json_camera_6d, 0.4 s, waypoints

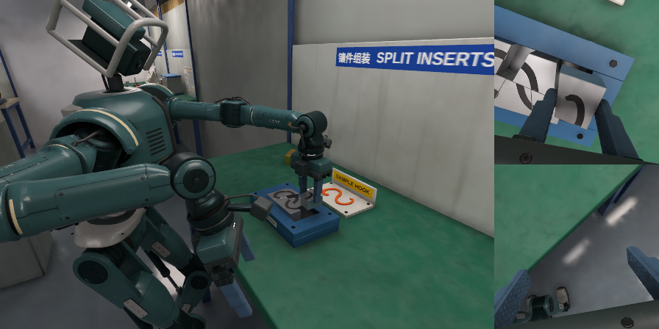R -2 194 475, 38 86 34, -6 40 -92, 108. L 180 87 800, 7 91 41, 55 31 -78, 43. Base. Camera 514, -5 -92 -39
{"right": {"position": [-0.002, 0.194, 0.475], "rotation": [0.922, -0.328, -0.207, -0.065, 0.397, -0.916], "gripper": 0.108}, "left": {"position": [0.180, 0.087, 0.800], "rotation": [0.834, -0.279, 0.476, 0.547, 0.306, -0.779], "gripper": 0.043}, "base": [0.000, 0.000, 0.000]}

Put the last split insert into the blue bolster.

{"right": {"position": [-0.002, 0.194, 0.475], "rotation": [0.922, -0.328, -0.208, -0.065, 0.397, -0.916], "gripper": 0.108}, "left": {"position": [0.179, 0.102, 0.809], "rotation": [0.836, -0.263, 0.482, 0.546, 0.309, -0.778], "gripper": 0.034}, "base": [0.000, 0.000, 0.000]}
